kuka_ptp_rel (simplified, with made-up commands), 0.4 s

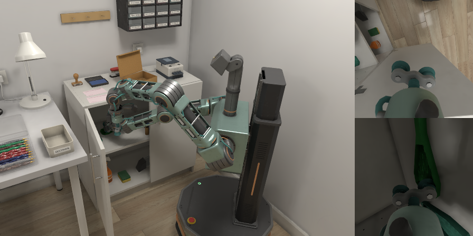R joints 84 -11 -14 26 31 -13 -58, 849 -284 490, 71 -49 -51, -42 29 -86, 40. L joints 145 6 33 84 45 -60 -3, 571 145 773, -1 -3 -100, -21 98 -3, 40. Torso joints 289. Camera 68 1277 1561, 16 -85 -50, -98 -21 4

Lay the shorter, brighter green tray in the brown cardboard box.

R: PTP_REL {A1 4.73, A2 -2.93, A3 6.07, A4 5.29, A5 6.98, A6 -12.30, A7 3.98}
